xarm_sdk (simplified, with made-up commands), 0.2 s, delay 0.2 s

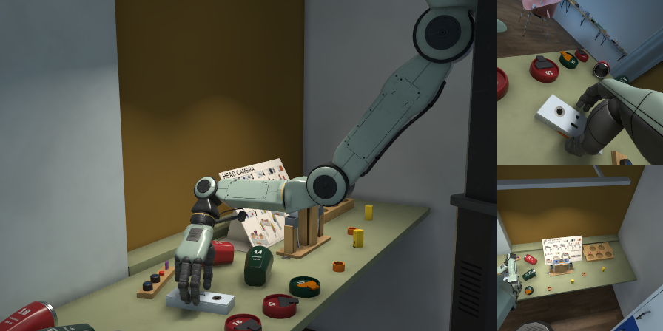R 435 426 823, 0 0 -100, -70 71 0, 72, tips 19 10 149, 31 101 150, 8 102 150, -13 49 80. Base. Camera -663 826 1327, 89 -44 -16, -44 -90 -1
arm.set_servo_cartesian([435.3, 425.8, 822.7, -180.0, -0.1, -135.4])
arm.set_gripper_position(533)
arm.move_thumb(19.4, 10.2, 148.7)
arm.move_index(30.7, 101.2, 149.8)
arm.move_middle(8.3, 101.8, 149.8)
arm.move_ring(-13.4, 48.5, 79.8)
base.move(0.0, 0.0, 0.0)

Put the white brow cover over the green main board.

arm.set_servo_cartesian([435.6, 426.0, 808.1, -180.0, 0.0, -135.4])
arm.set_gripper_position(463)
arm.move_thumb(19.4, 15.2, 148.7)
arm.move_index(30.7, 96.1, 149.8)
arm.move_middle(8.3, 96.8, 149.8)
arm.move_ring(-13.4, 48.8, 79.7)
base.move(0.1, 0.0, 0.0)
